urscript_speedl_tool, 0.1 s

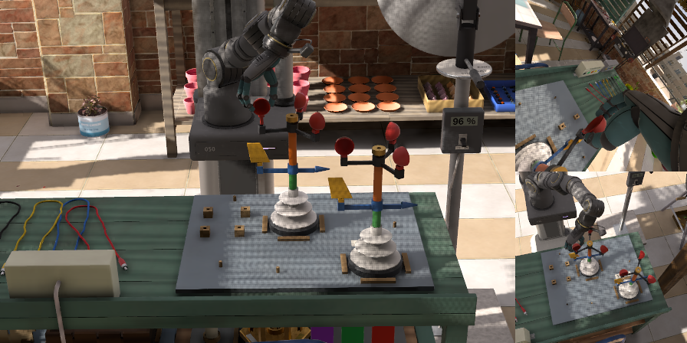R -16 700 1730, 8 100 2, -96 8 -26, 30, tips 13 17 104, 17 61 105, 4 59 105. Base. Camera 1891, -1 45 89, 100 3 0

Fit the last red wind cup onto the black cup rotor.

speedl(in_tool([-0.003, 0.003, 0.000, 0.05, 0.05, -0.10]), a=5)
rq_move(206)
set_thumb([0.000, 0.000, 0.000])
set_index([0.000, 0.000, 0.000])
set_middle([0.000, 0.000, 0.000])
set_base([0.000, 0.000, 0.00])
